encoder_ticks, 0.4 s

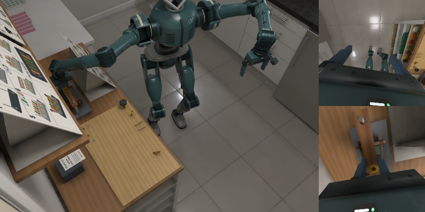R joints 109 43 101 84 64 61 48, 85 -710 135, -18 -3 -98, -24 97 1, 31. L joints 129 26 -119 65 124 -97 32, 540 210 391, 0 0 -100, 0 -100 0, 110. Torso joints 406. Base. Camera 1265 -565 1403, -55 21 -81, 35 94 1
3284,2534,3202,3000,2772,2745,2599,31,3512,2348,699,2784,3464,944,2408,110,406,0,0,2048

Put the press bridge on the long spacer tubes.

3275,2536,3211,2995,2772,2739,2604,42,3511,2347,699,2783,3464,944,2409,110,405,0,0,2048
